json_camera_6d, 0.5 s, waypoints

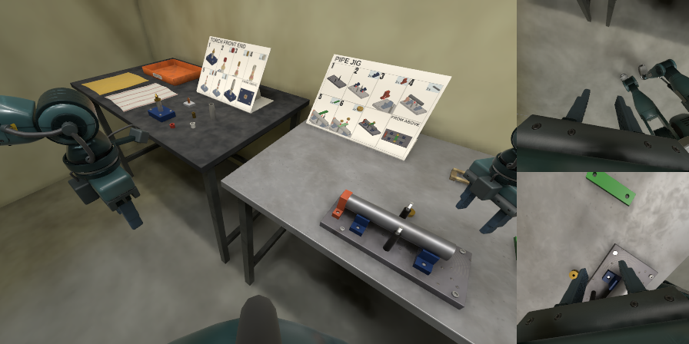R 475 96 491, 10 74 67, 11 66 -74, 56. L -254 82 437, 0 75 66, 76 43 -49, 46. Base. Head 0 41. Camera 1335, 0 -75 -66
{"right": {"position": [0.475, 0.096, 0.491], "rotation": [0.989, -0.146, 0.014, 0.108, 0.661, -0.743], "gripper": 0.056}, "left": {"position": [-0.254, 0.082, 0.437], "rotation": [0.647, -0.502, 0.575, 0.763, 0.427, -0.485], "gripper": 0.046}, "base": [0.000, 0.000, 0.000], "head": [0.001, 0.722]}

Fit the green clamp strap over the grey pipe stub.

{"right": {"position": [0.546, 0.112, 0.487], "rotation": [0.891, -0.346, 0.294, 0.450, 0.586, -0.673], "gripper": 0.056}, "left": {"position": [-0.254, 0.082, 0.437], "rotation": [0.647, -0.501, 0.575, 0.763, 0.428, -0.485], "gripper": 0.046}, "base": [0.000, 0.000, 0.000], "head": [0.000, 0.722]}
